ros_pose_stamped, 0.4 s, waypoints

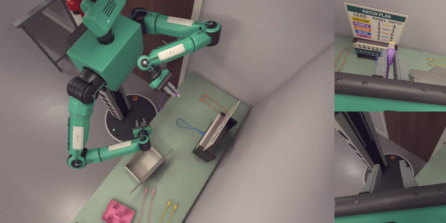R 290 -157 183, -57 62 -54, 73 69 1, 36. L 447 -29 544, 87 -7 -49, -9 -100 0, 13. Base. Camera 593 -432 1396, -14 33 -93, 87 49 4
right_pose: {position: {x: 0.2896, y: -0.1566, z: 0.1832}, orientation: {x: -0.345, y: -0.806, z: -0.194, w: 0.439}}
right_gripper: {position: 0.0364}
left_pose: {position: {x: 0.4470, y: -0.0291, z: 0.5438}, orientation: {x: 0.863, y: -0.039, z: 0.503, w: 0.020}}
left_gripper: {position: 0.0126}
base: {forward: 0.0000, left: 0.0000, turn_left: 0.000}

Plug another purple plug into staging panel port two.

right_pose: {position: {x: 0.2896, y: -0.1565, z: 0.1830}, orientation: {x: -0.345, y: -0.806, z: -0.194, w: 0.439}}
left_pose: {position: {x: 0.4573, y: 0.0238, z: 0.5618}, orientation: {x: 0.862, y: 0.075, z: 0.499, w: -0.050}}
left_gripper: {position: 0.0002}
base: {forward: 0.0001, left: 0.0000, turn_left: 0.000}
